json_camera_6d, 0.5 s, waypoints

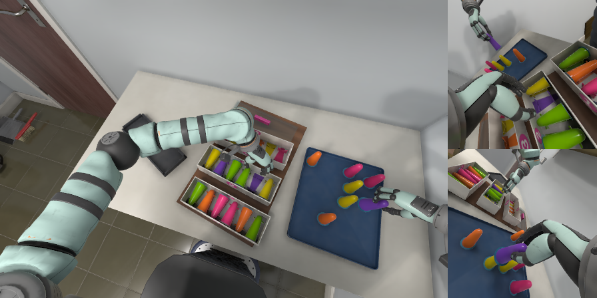R 425 148 551, -5 29 96, -61 -76 20, 17, tips 13 25 104, 18 54 105, 3 55 105. L 100 65 658, -11 49 86, -94 -33 7, 37, tips 11 -14 104, 17 -64 105, 3 -64 105. Base. Camera 760, -5 -42 -91
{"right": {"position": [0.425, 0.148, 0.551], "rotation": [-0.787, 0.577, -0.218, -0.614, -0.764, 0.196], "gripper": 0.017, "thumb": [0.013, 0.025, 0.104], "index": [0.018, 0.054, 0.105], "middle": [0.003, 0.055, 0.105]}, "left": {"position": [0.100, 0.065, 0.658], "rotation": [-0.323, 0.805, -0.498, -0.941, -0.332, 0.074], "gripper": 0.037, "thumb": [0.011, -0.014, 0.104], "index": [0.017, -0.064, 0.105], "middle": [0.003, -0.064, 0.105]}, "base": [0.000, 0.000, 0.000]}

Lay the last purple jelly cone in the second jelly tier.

{"right": {"position": [0.258, 0.116, 0.443], "rotation": [-0.785, 0.577, -0.226, -0.476, -0.795, -0.376], "gripper": 0.002, "thumb": [0.014, 0.033, 0.102], "index": [0.018, 0.047, 0.103], "middle": [0.004, 0.052, 0.104]}, "left": {"position": [0.160, 0.035, 0.625], "rotation": [-0.055, 0.646, -0.761, -0.971, 0.142, 0.191], "gripper": 0.038, "thumb": [0.011, -0.014, 0.104], "index": [0.018, -0.063, 0.105], "middle": [0.003, -0.064, 0.105]}, "base": [0.000, 0.000, 0.000]}
